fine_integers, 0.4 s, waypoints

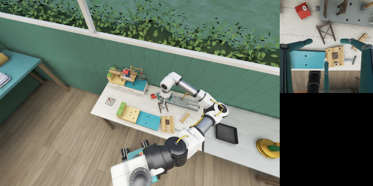R 408 -374 179, -6 -9 -99, -87 -49 9, 99, tips 0 -56 200, 49 28 200, -49 28 200. Base. Camera 54 -32 1103, 48 -15 -86, -31 -95 0
40769,-37438,17947,26246,-15282,-65,9946,0,-5622,19992,4866,2803,19970,-4852,2801,19998,0,0,0

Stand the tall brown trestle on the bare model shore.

46927,-40253,15021,21363,-20096,691,11577,0,-6466,19988,5567,3225,19964,-5551,3186,19992,3,4,0
